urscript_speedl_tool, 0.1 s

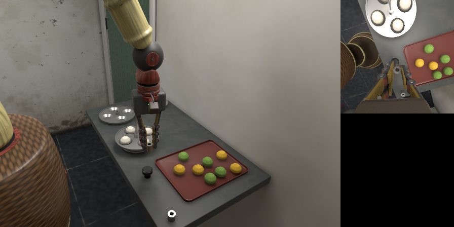R -51 431 579, 1 100 -1, 96 0 29, 19. Base. Camera 1323, 2 49 87, 100 -4 0

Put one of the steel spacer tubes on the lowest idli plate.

speedl(in_tool([0.204, -0.016, -0.128, 0.00, 0.00, 0.00]), a=5)
rq_move(236)
set_base([0.000, 0.000, 0.00])
